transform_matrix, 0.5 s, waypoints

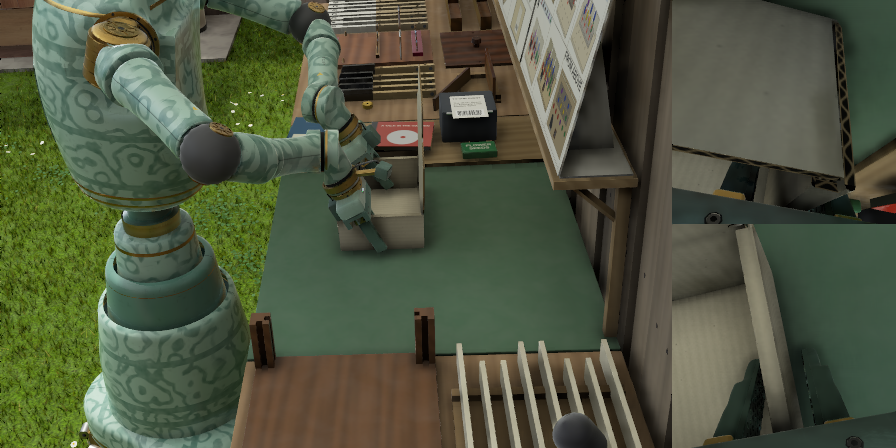R 502 -257 821, 44 1 -90, 1 -100 0, 30. L 515 -28 826, 57 0 -82, 0 100 0, 30. Base. Camera 560 -1764 1759, -8 86 -51, 100 5 -7
right matrix: 0.897 0.012 0.442 0.502 0.010 -1.000 0.007 -0.257 0.442 -0.002 -0.897 0.821; gripper: 0.030
left matrix: -0.821 -0.001 0.571 0.515 0.001 1.000 0.004 -0.028 -0.571 0.004 -0.821 0.826; gripper: 0.030
base: 0.000 0.000 0.000

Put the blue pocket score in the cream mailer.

right matrix: 0.915 -0.022 0.403 0.455 -0.022 -1.000 -0.006 -0.243 0.403 -0.004 -0.915 0.902; gripper: 0.040
left matrix: -0.893 0.022 0.450 0.462 0.026 1.000 0.002 -0.017 -0.450 0.013 -0.893 0.901; gripper: 0.040
